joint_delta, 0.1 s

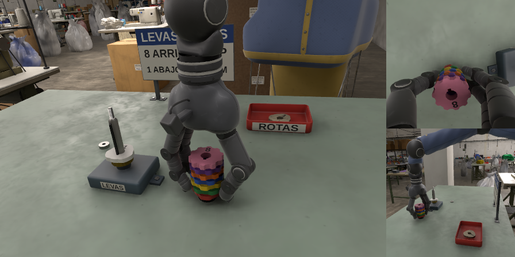R joints 107 4 -118 78 -67 22 -105, 853 92 33, 0 0 -100, -1 -100 0, 46, tips 0 -35 177, 15 34 178, -15 33 178. Torso joints 624. Camera 1140 293 315, -70 -54 -46, -58 81 -8

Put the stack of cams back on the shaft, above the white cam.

R500500500500500500500484t500507498i500495499m500495499
